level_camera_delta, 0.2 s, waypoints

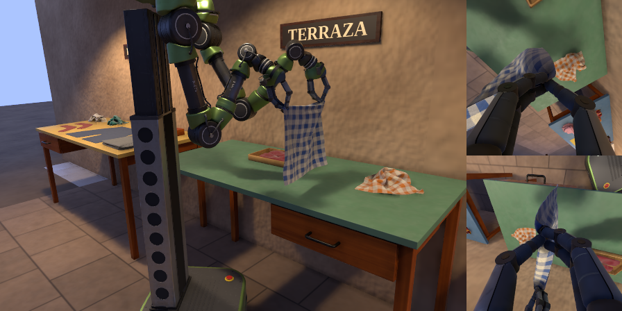R 189 168 1329, 34 94 -3, -77 30 56, 0, tips 0 -7 146, 12 5 146, -12 6 147. L 370 167 1501, 20 98 -1, 96 -20 18, 0, tips 0 9 146, 12 -4 146, -12 -3 147. Base. Camera 1355, -1 26 96, 100 4 0

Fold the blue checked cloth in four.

R496514533499501501500t500522488i500485492m500484492 L493514537499501502501t500479489i500515493m500517491 B500500500
